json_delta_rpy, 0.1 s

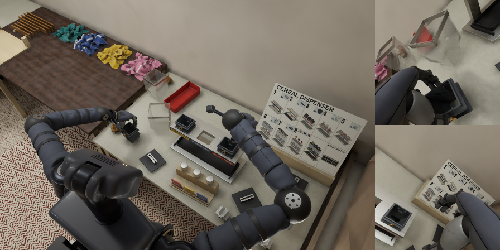R 600 -121 402, 0 1 -100, 100 -3 0, 76, tips 15 1 124, 24 92 125, 6 92 125, -10 40 66, -21 39 59. L 525 479 102, -1 1 -100, -98 18 1, 55, tips 15 -12 124, 24 -82 125, 7 -83 126, -10 -40 60, -21 -39 54. Base. Camera -66 -384 1337, 49 38 -78, 57 -82 -5

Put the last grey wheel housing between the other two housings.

{"left": {"position": {"x": -0.1, "y": -0.4, "z": 9.6}, "grip": 0.42, "ring": {"ring_x": 0.1, "ring_y": -0.4, "ring_z": -1.6}, "little": {"little_x": -0.4, "little_y": -0.5, "little_z": -1.0}}}
